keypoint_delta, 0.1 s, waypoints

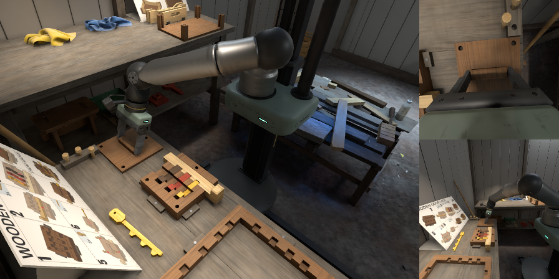R -218 597 649, -22 95 -23, -72 0 69, 83. Base. Camera 622, 4 66 75, 100 -6 0

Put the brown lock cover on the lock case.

R509480489495500509509500495 B500500500
